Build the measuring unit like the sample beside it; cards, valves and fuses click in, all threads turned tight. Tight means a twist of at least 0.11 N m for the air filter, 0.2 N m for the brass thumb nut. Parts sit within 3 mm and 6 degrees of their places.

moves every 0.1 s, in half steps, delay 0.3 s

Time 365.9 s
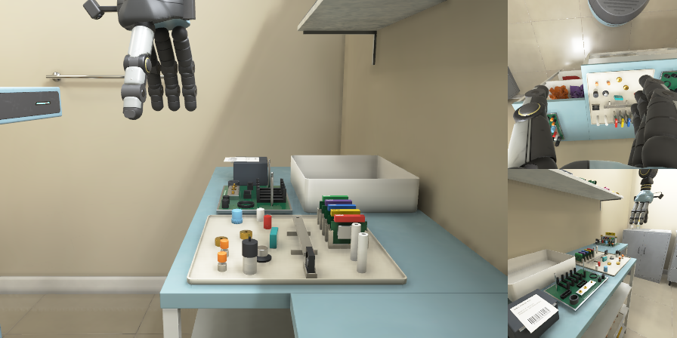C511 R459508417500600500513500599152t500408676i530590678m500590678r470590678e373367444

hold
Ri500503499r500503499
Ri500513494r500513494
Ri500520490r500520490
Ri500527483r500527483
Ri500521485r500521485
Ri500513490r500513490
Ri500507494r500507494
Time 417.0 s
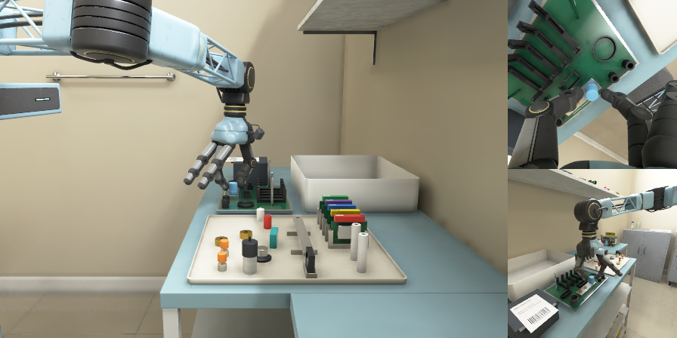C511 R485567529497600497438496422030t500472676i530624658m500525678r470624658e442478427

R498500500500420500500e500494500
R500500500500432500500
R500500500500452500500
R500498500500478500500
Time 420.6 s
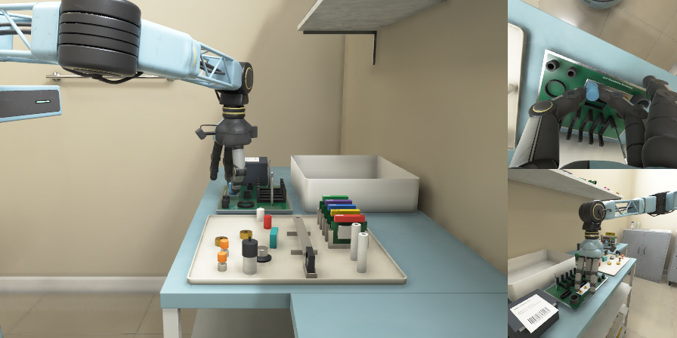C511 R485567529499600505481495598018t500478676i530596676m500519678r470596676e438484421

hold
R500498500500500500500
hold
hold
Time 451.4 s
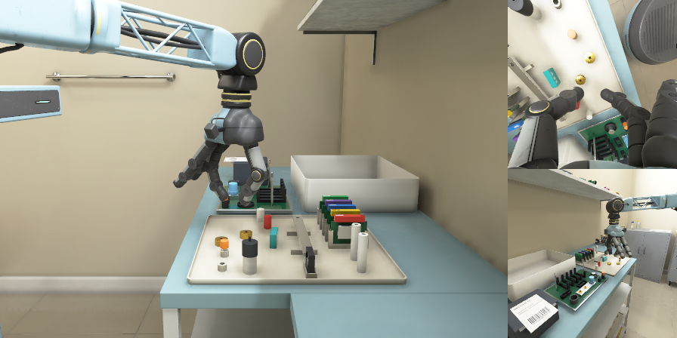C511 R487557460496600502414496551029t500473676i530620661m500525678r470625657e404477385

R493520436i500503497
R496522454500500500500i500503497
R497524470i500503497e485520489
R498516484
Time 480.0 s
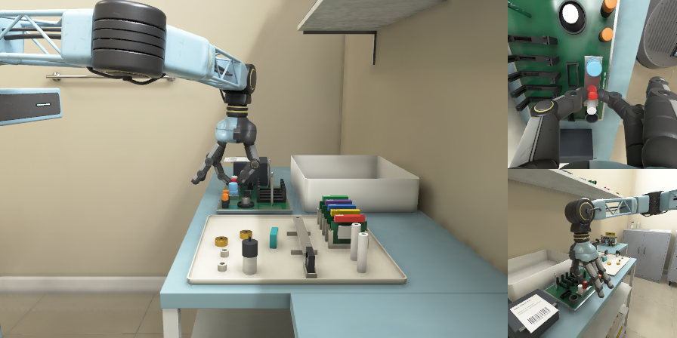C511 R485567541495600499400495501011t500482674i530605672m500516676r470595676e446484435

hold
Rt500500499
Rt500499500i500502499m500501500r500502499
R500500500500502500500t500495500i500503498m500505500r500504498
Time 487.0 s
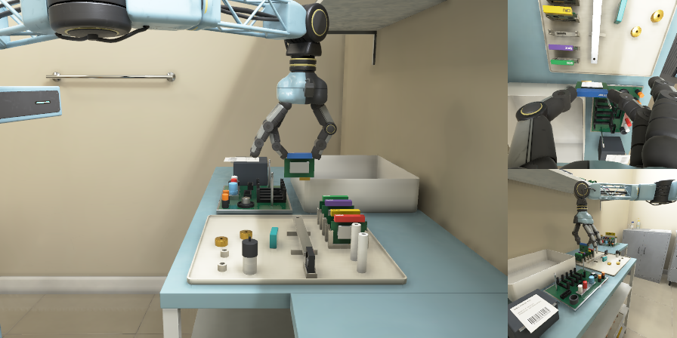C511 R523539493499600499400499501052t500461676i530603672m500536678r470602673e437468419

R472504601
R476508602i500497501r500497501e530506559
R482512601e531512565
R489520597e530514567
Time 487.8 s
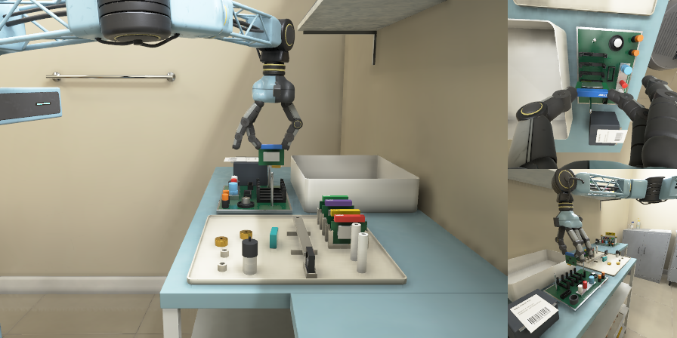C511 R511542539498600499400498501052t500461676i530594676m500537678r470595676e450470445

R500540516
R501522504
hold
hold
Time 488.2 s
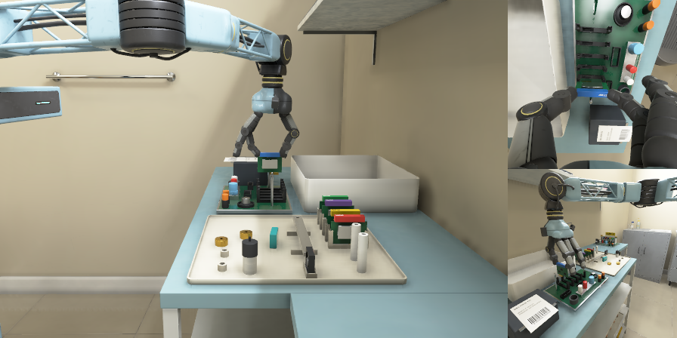C511 R511551550498600499400498501052t500461676i530594676m500537678r470595676e452475452

hold
hold
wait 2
R500502500498500500500
R500504500
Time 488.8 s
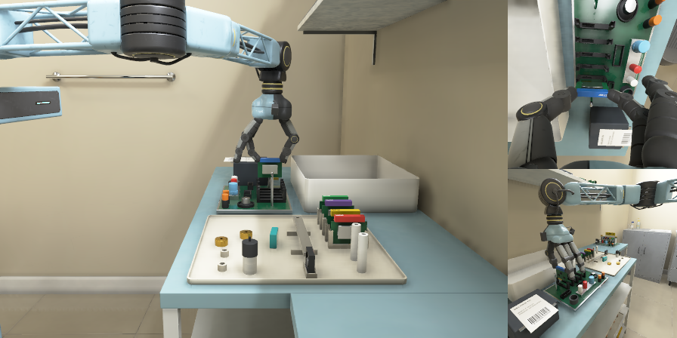C511 R511552550498600499400498501052t500461676i530594676m500537678r470595676e452475452

R500506500
R500508498
R500516498
R500524500
R500526500
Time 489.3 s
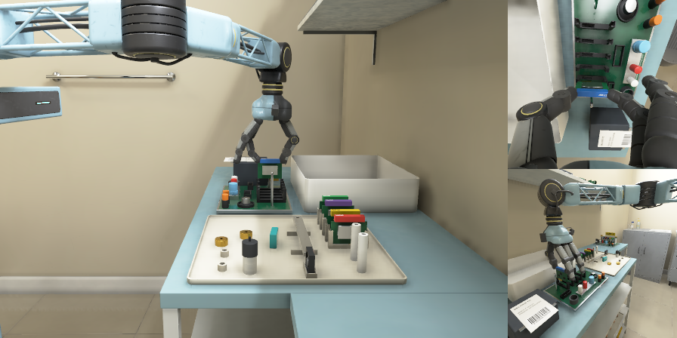C511 R511553550498600498400498501052t500461676i530594676m500537678r470595676e452476453

R500524500500500498500
R500516500
R500508500
hold
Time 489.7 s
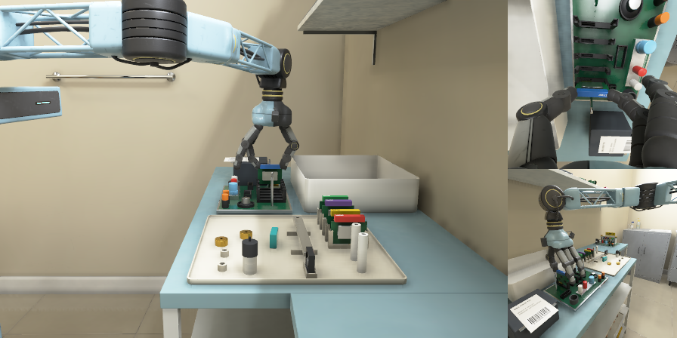C511 R511558550498600498400498501052t500461676i530594676m500537678r470595676e452478453

hold
R500510498t500524493i500502499m500462487r500502499
R500516498t500532490m500452480e500520500
R500522498t500532489i500501500m500451479r500501500e500518500
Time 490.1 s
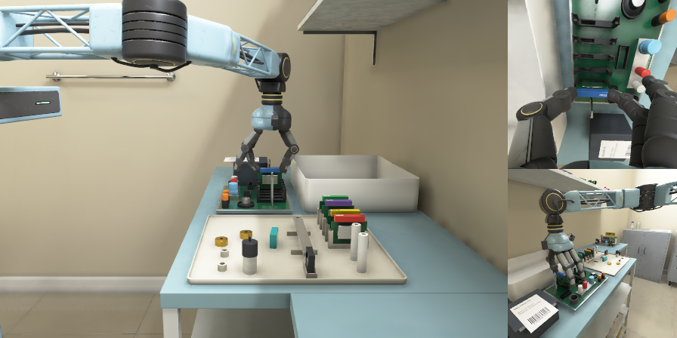C511 R511560550499600498400499501052t500461675i530594676m500537678r470595676e452478453

R500528500r500499501
R500528500t500532489i500499501
R500526500
R500516498
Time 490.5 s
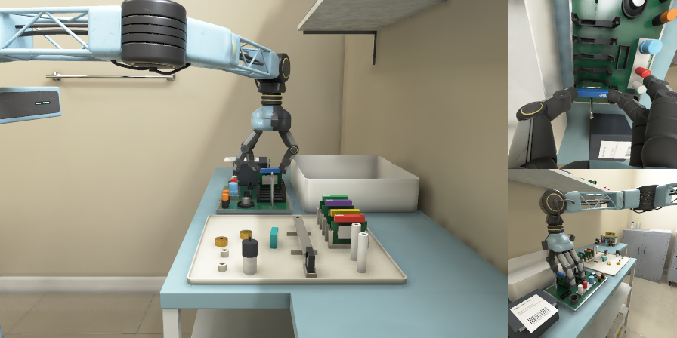C511 R511560550499600498400499501051t500462675i530596676m500536677r470596675e452480453

R500506498
R500500498
R500496498
hold
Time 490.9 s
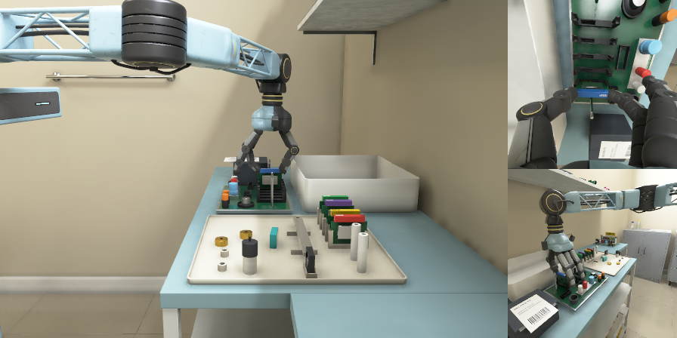C511 R511560550498600498400498501051t500463675i530595676m500537677r470595676e452480453

hold
R500498500t500517496m500473493
R500500500500496500500t500501500m500499500
Rt500499500m500501500
hold
Rt500500499
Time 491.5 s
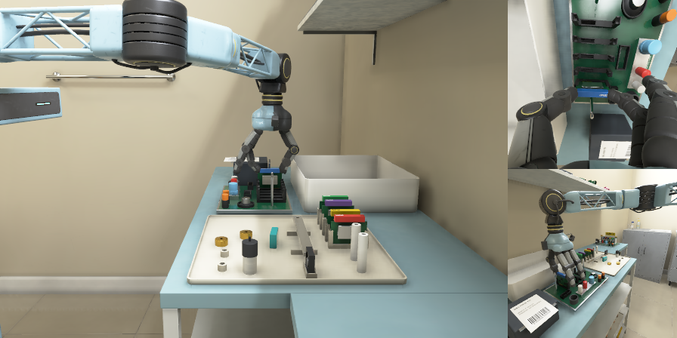C511 R511560550498600498400498501052t500462675i530595676m500537678r470595676e452479453

Rt500499500m500500499
R500498500500502500500t500496500i500502499m500504500r500502499
R500494500500504500500t500494500i500515492m500505500r500515492
R500490500i500518489r500519489
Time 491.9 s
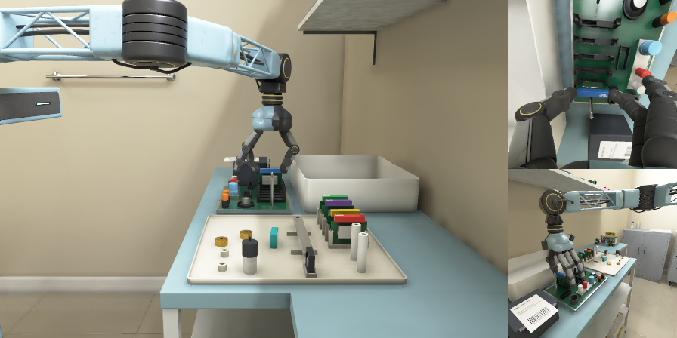C511 R511560550498600498400498500056t500460675i530595676m500539678r470595676e452479453

R500486500t500497501i500516490m500501501r500522486
R500476500t500499501i500515489r500515489
R499466496i500512491r500510492
R497464486i500508493
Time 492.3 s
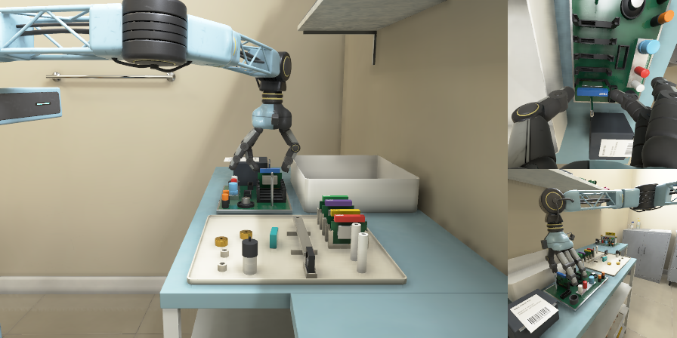C511 R511558550498600498400498501066t500455675i530612667m500544678r470614666e452478453

R496466472r500505496e492490473
R495472450i500502498r500505496
R492480428r500503497
R492486410
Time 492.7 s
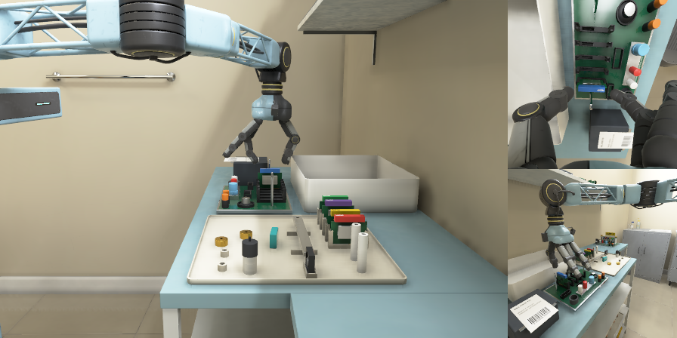C511 R511551547498600498400498501065t500454676i530623658m500543678r470622660e451474450

R490488402r500502498e465494420
R489490398500500502500e461498419
R488494396e457496420
R488496396e456494424
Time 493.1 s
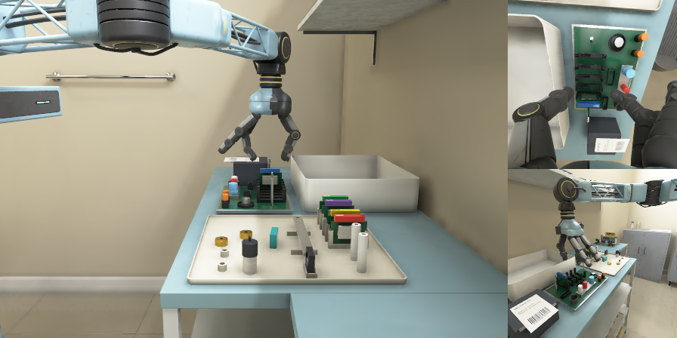C511 R509548531499600498400499501065t500454676i530625657m500543678r470622659e447472439

R488498396e455498428
R489500398e454498433
R489502398e452502435
R488502396500500502500e451502437
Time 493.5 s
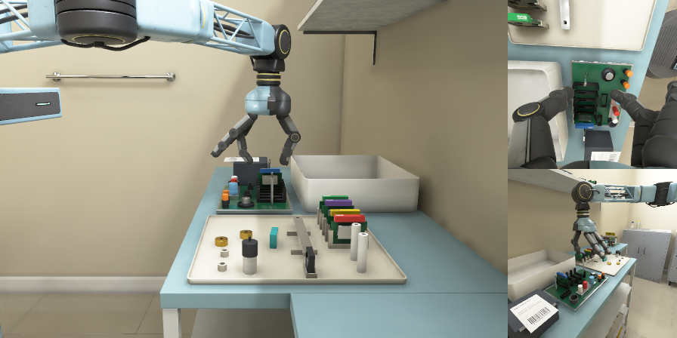C511 R506546506498600499400498501065t500454676i530625657m500543678r470623659e435471417

R488502396e447502438
R488506396e448502444
R489506398e447502447
R489506398e448502450
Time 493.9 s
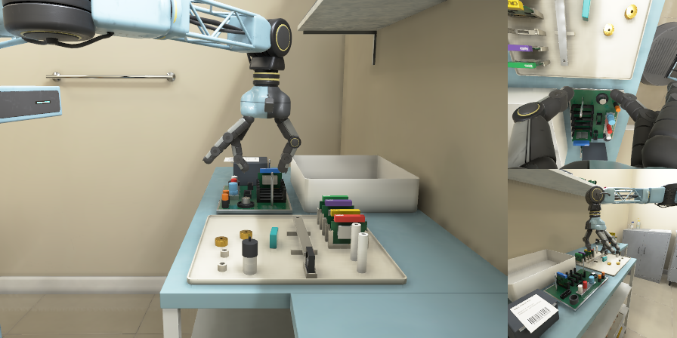C511 R503547484497600499400497501065t500454676i530625657m500543678r470623659e424472403

R489508398e448502454
R491508397e449502458
R488510396e445504457
R488512396e448504463
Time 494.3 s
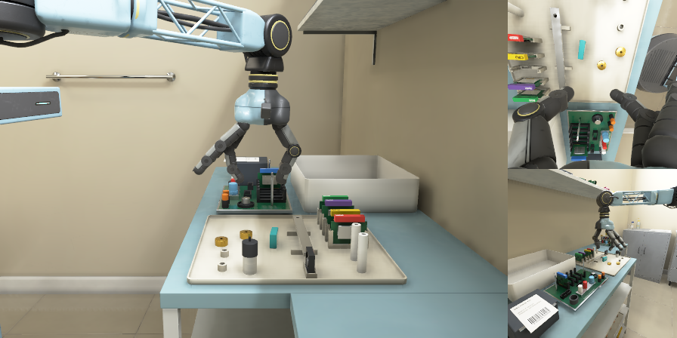C511 R501548462497600499400497501065t500454676i530625657m500543678r470623659e412472391

R489514398500500502500e451506466
R491516406e456510471
R492516413e459506474
R491522424e466514479
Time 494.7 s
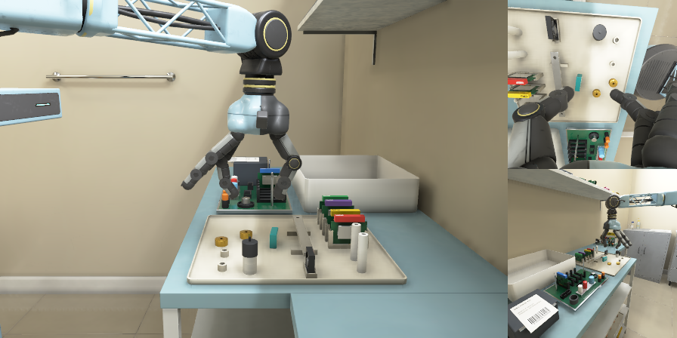C511 R499551442497600499400497501065t500454676i530625657m500543678r470623659e403473385

R493520436
R496524454
R495526470
R499514486
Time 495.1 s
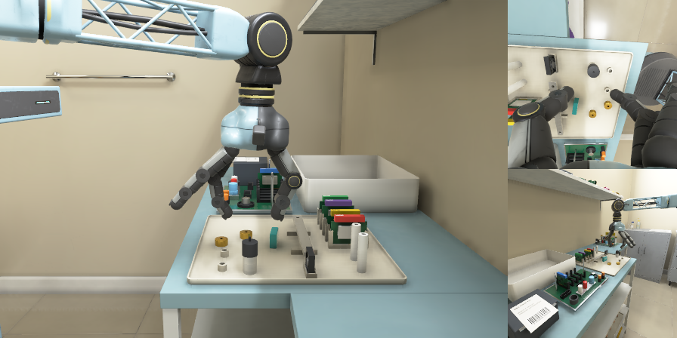C511 R497554424496600500400496501065t500454676i530625657m500543678r470623659e394476379

R499504494
R500500500
hold
hold
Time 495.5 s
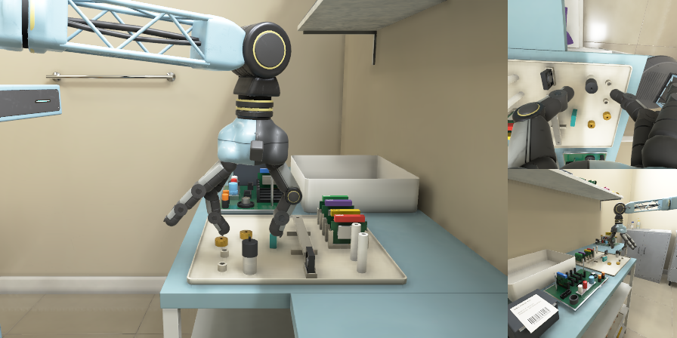C511 R496559418496600500400496501065t500454676i530625657m500543678r470623659e392478377

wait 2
R500502502t500504500m500496500r500502498
Rt500507500m500493500
R500504502t500510500m500490500
R500508500t500511500m500489500
R500510500t500502499i500499501m500498499r500502498
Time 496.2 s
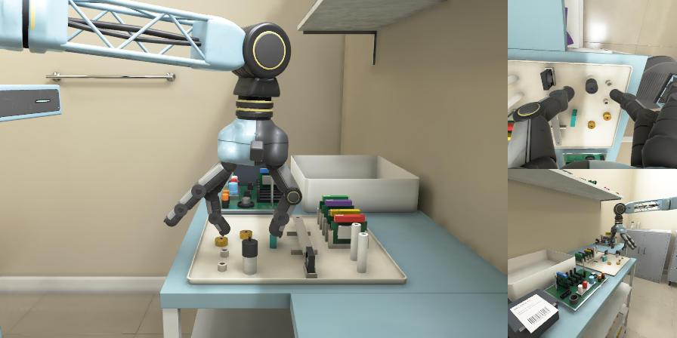C511 R496559418496600500400496501059t500457676i530625657m500540679r470623659e392478378

R500508500t500501500i500501500m500499500
R500506500t500503500m500497500
R500508500t500501500i500499501m500498500
R500514500t500501500i500498502m500498500r500502498
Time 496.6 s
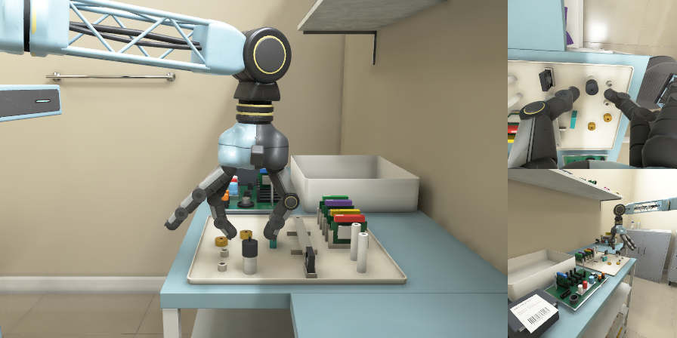C511 R496561418496600500400496501046t500464676i530625657m500533678r470622660e392478378

R498518500t500502500i500501499m500498500r500503497
R500520500t500501500i500501499r500503497
R500520500t500501500i500500499r500503497
Rt500502500i500502498r500504496
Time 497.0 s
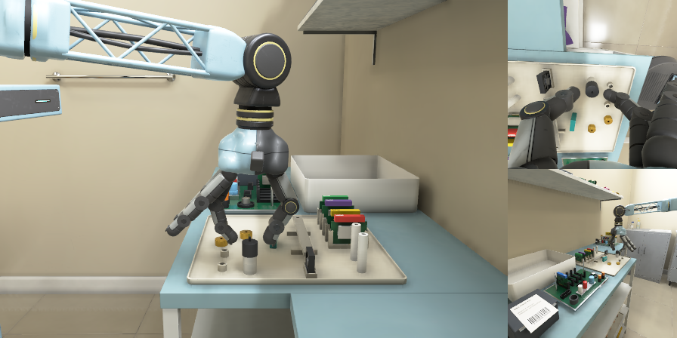C511 R496564418496600500400496501041t500466676i530623659m500530678r470621661e392480378

R500504500i500504496r500503497
Ri500505496
Ri500505496r500503497
Rt500501500i500502498m500498500r500506495
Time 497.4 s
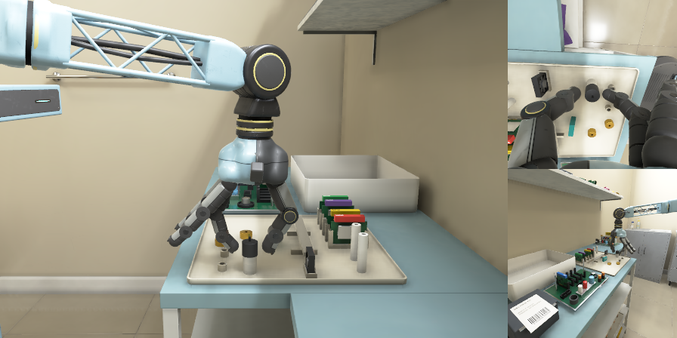C511 R496566418496600500400496501038t500467676i530621660m500529678r470620661e392481378

Rt500505500m500495500
Rm500495500
Rt500505500i500502498m500495500
Rt500505500m500495500
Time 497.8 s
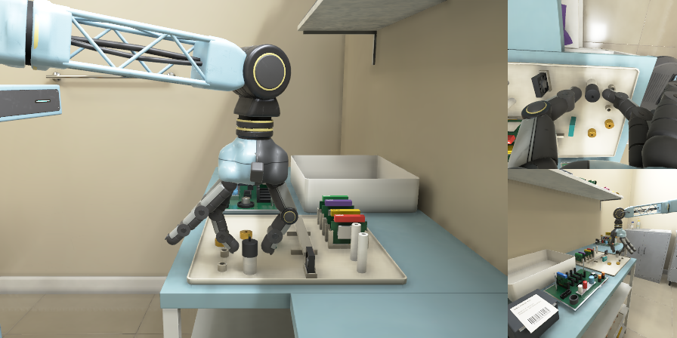C511 R496566418496600500400496501034t500470676i530623659m500527678r470622659e392481378

Rt500505500m500495500
Rt500500501m500499500
Rt500503498i500502498m500493497r500499501
Rt500508497i500498502m500486495r500495504
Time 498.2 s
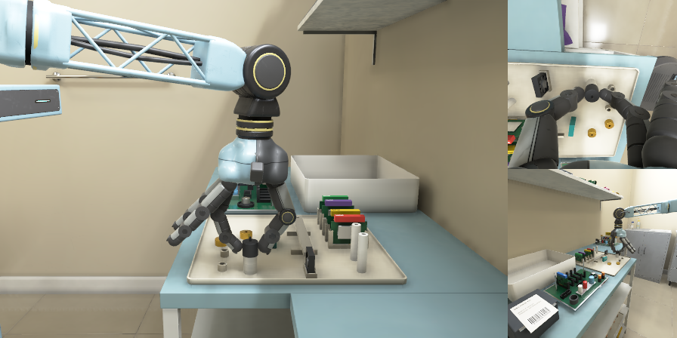C511 R496566418496600500400496501024t500475676i530622660m500522679r470624657e392481378

Rt500511496i500494505m500482493r500491507
R498496502i500492506r500492506
R500482508t500512496i500492506r500492506
R498466517i500494504r500492505
R497462540r500492505e505486503
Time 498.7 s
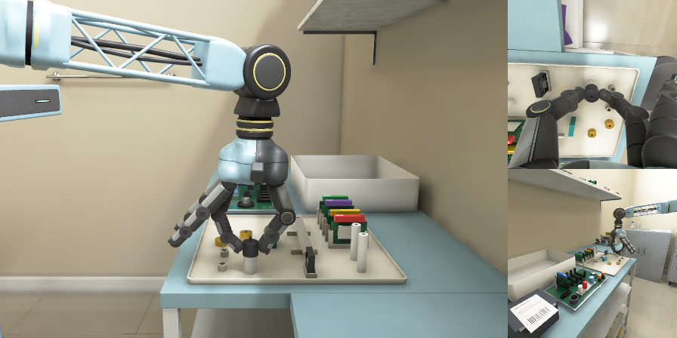C511 R496566418496600500400496501022t500475676i530619662m500520678r470619662e392481378

R494464563r500492505e519490510
R493470584i500503498r500492505e524488513
R491474596r500492505e531488518
R491474605r500492504e538488522
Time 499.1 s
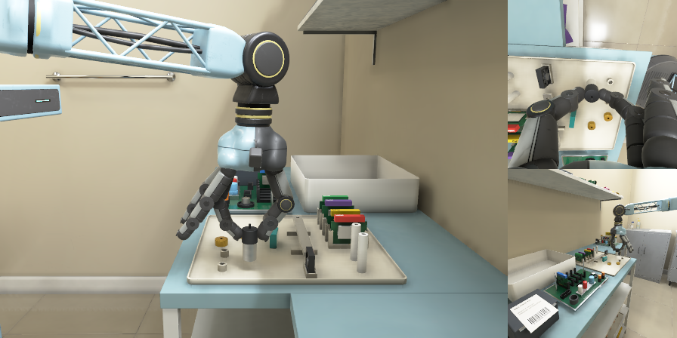C511 R496561423496600500400496501021t500476675i530606672m500520678r470609669e393478378

R490480607e541492526
R492482607
R491484605i500502498r500497501
R490488607e550496538
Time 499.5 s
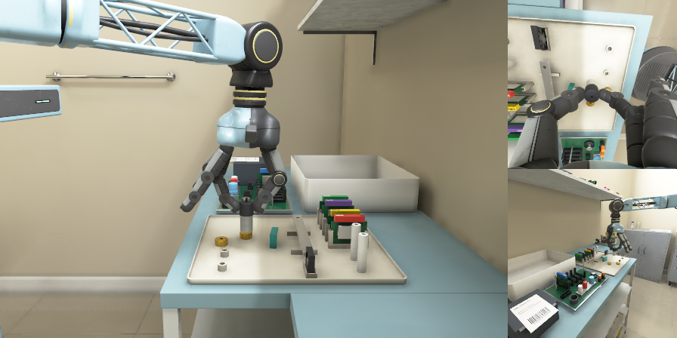C511 R494555443496600499400496501021t500476675i530605672m500520678r470600674e399476382

R490490609e550500540
R490490607e553502545
R490488607e552500546
R490492607e552502550
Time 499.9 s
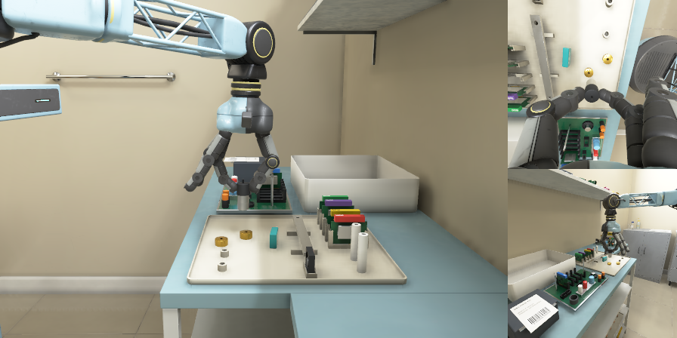C511 R492552466496600499400496501021t500476675i530603673m500520678r470595676e409473389

R490492609e554498555
R490494609e555498559
R490496607e554500564
R492492607e552498566
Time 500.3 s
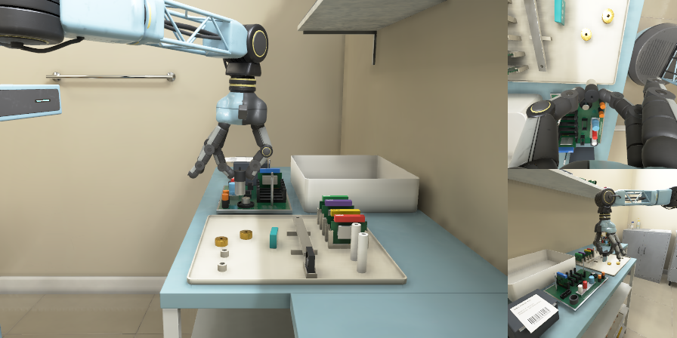C511 R490550489496600499400496501021t500476675i530602674m500520678r470595676e421473399

R490498607e551504570
R492496609e550498575
R490502607e546502574
R490502607e545506580
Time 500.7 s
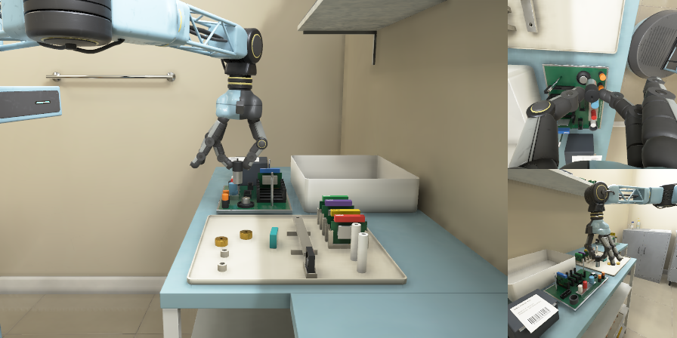C511 R488548515496600499400496501021t500476675i530602674m500520678r470595676e436473417

R490504607e541506579
R491508603
R491510594e532510577
R491516578e525518562
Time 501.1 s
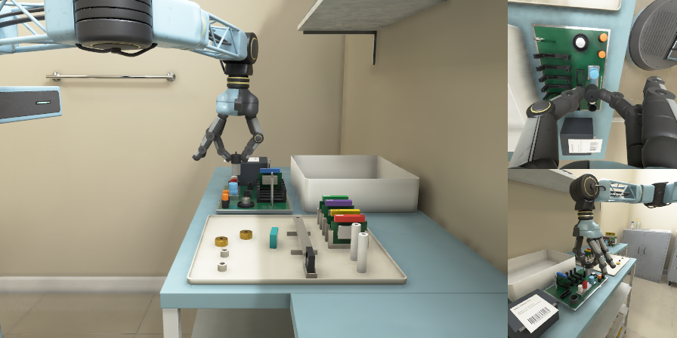C511 R486548536496600499400496501021t500476675i530602674m500520678r470595676e443473430

R495528557
R497536531
R498536511
R500524500
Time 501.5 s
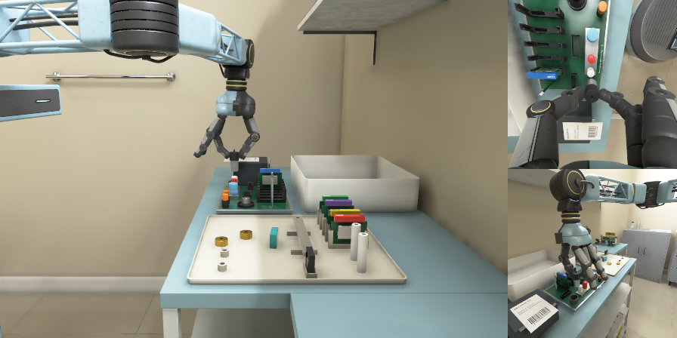C511 R485551556496600499400496501021t500476675i530602674m500520678r470595676e451475447

R500508498
hold
hold
hold
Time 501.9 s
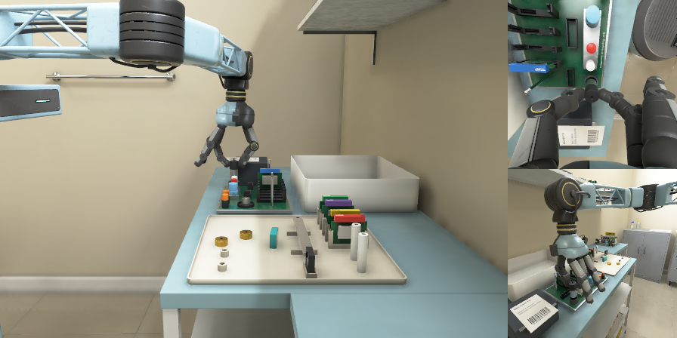C511 R484558560496600500400496501021t500476675i530602674m500520678r470595676e452479451

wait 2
R500502500
R500506500500500498500
R498508500
R498510498
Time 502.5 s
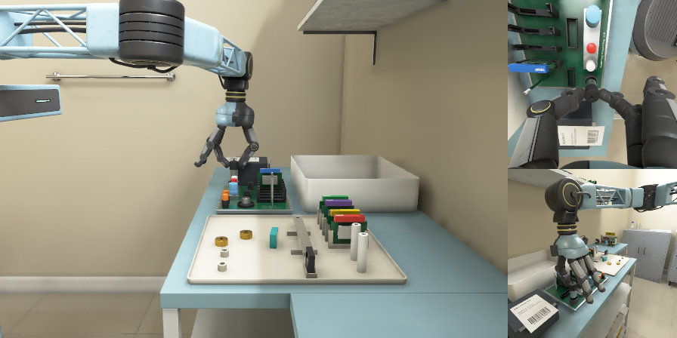C511 R484558560496600500400496501021t500476675i530602674m500520678r470595676e452479451

R500520498
R500530500
R500524500
R500510500
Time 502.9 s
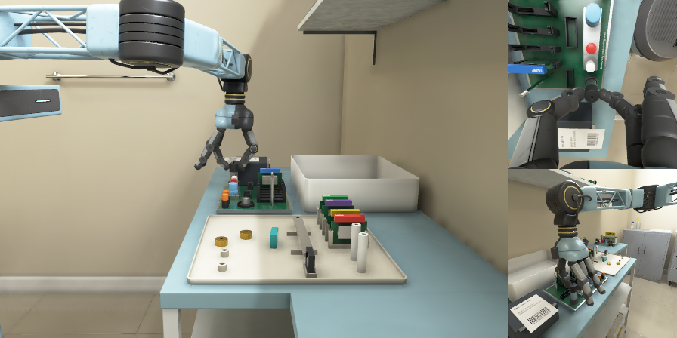C511 R484561560497600500400497501021t500476675i530602674m500520678r470595676e452480451

hold
hold
R500500500500498500500t500506498i500503498m500492497
R500500500500496500500t500499500i500501500m500499500
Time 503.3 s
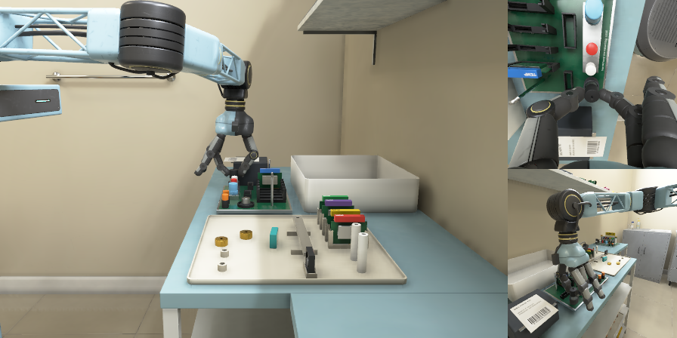C511 R484564560497600500400497501021t500476675i530602674m500520678r470595676e452481451

Rm500501500
Rt500499500
Rt500499500
Rt500499500m500501500r500502499
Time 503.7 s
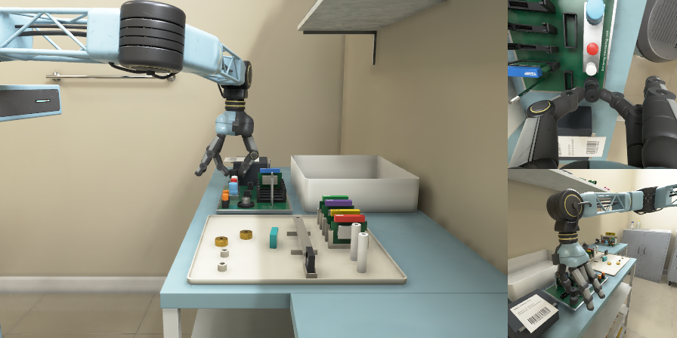C511 R484564560497600500400497499023t500475676i530601675m500521678r470595676e452481451

R500498500500502500500t500495500i500505497m500506500r500507497
R500496500500504500500t500490500i500513491m500511500r500516491
R500492500t500489500i500515489m500512500r500517490e500502500
R500486500i500510493r500516490e500500500
R500474500t500497500i500511491r500512491e499492496
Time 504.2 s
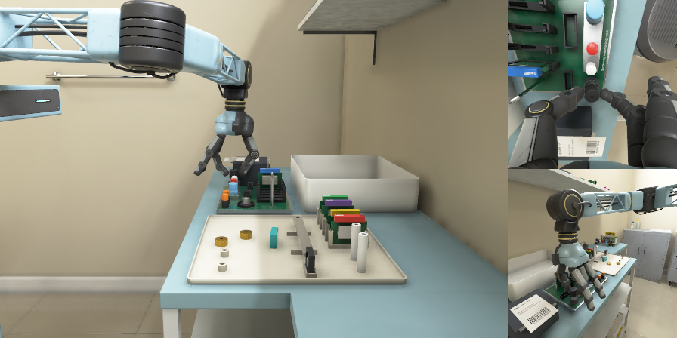C511 R484564560497600500400497500031t500471676i530605672m500525678r470599674e452481451

R500466498t500499500i500508493r500510492
R503464485500496500500r500507494
R509466467500490500500i500503497r500505496
R514472445500482500500
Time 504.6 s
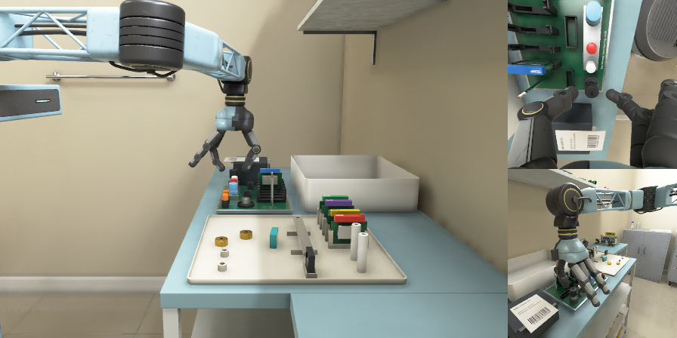C511 R484559560497600500400497501050t500463676i530621660m500535678r470620661e452480451

R520476426500474500500
R524482410500470500500e474494432
R527486402500468500500
R526490398500468500500
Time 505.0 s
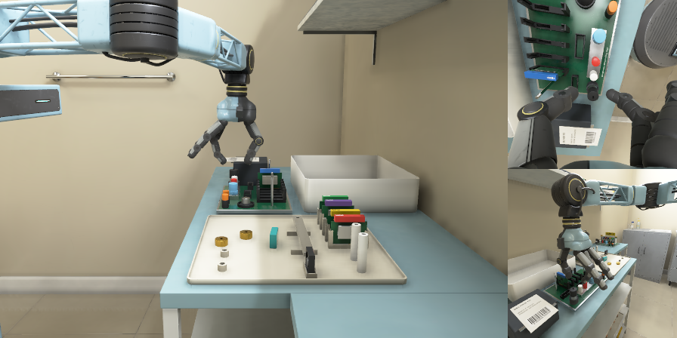C511 R486554551498600499400498491050t500463676i530624657m500536678r470625657e450476445

R528492397498466500500e463494430
R528494397498466500500e462496435
R528496397498466500500e461494437
R528494397500466500500e462494443
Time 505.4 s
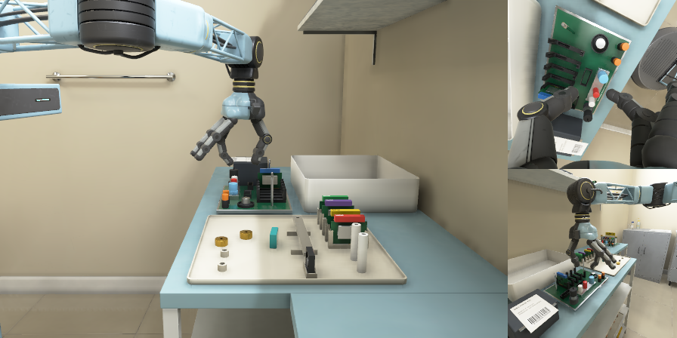C511 R492550530498600499406498467050t500463676i530624657m500536678r470625657e443474430

R528494397500466500500e460494443
R528500397498466500500e462496449
R528502397498466500500e463498453
R528500397500466500500e463504455
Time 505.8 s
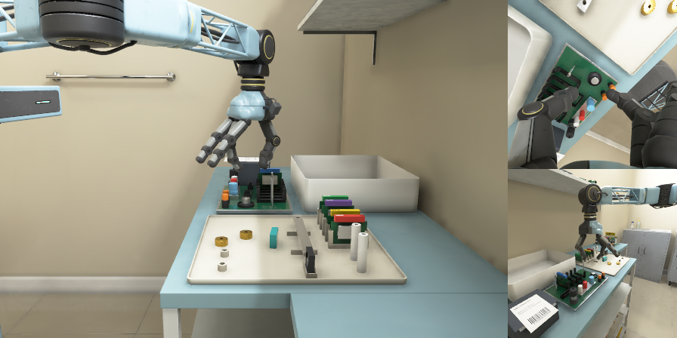C511 R498549505498600499419498441050t500463676i530624657m500536678r470625657e432473413

R528500397500466500500e461500456
R526506398500466498500e464502461
R528506397498466498500e468502466
R528504397498466498500e468502468
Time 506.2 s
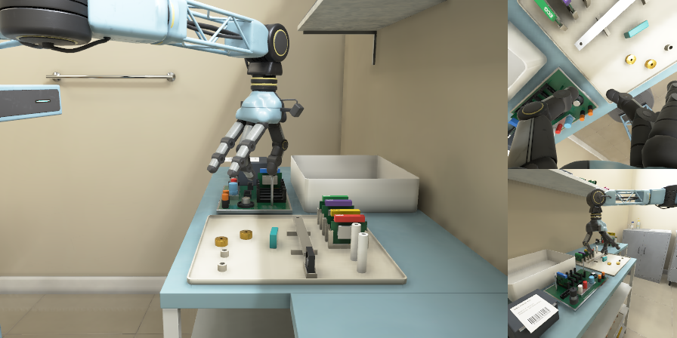C511 R504549485498600498435497424050t500463676i530624657m500536678r470625657e426473405

R528508397500466500500
R528508397500466500500
R528510397498466498500
R528512397498466498500
